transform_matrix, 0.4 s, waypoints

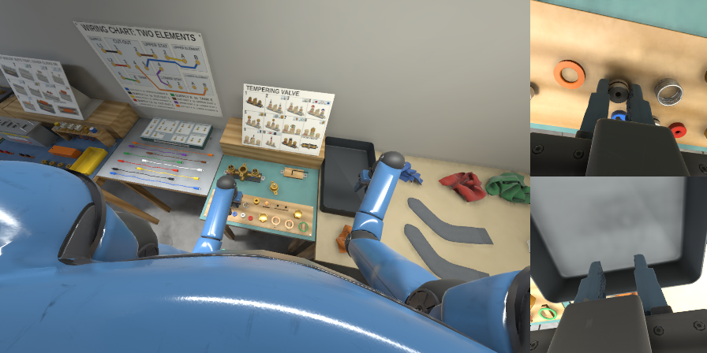R 530 -361 141, 0 0 -100, 0 -100 0, 36. L 389 228 22, 0 0 -100, 1 -100 0, 23. Base. Head 11 60. Camera 96 12 882, 49 9 -87, 19 -98 0
right matrix: 1.000 -0.001 -0.003 0.530 -0.001 -1.000 0.001 -0.361 -0.003 -0.001 -1.000 0.141; gripper: 0.036
left matrix: 1.000 0.006 -0.001 0.389 0.006 -1.000 0.002 0.228 -0.001 -0.002 -1.000 0.022; gripper: 0.023
base: 0.000 0.000 0.000
head: 0.188 1.050

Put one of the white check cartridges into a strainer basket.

left matrix: 1.000 0.006 0.000 0.518 0.006 -1.000 0.002 0.182 0.000 -0.002 -1.000 0.093; gripper: 0.020
head: 0.187 1.050
